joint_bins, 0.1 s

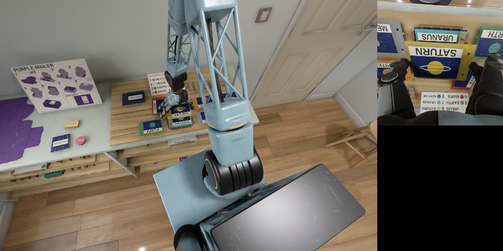R joints 9 37 6 129 -14 14 -65, 546 -25 104, 1 1 -100, 25 97 1, 148, tips 0 -87 176, 30 113 167, 0 84 178, -30 113 167. Torso joints 646. Camera -1 174 940, 44 -21 -87, -44 -90 0

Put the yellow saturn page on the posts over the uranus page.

128 128 128 129 128 127 128 223 128 128 128 128 128 128 128 128 128 128 128 128 128
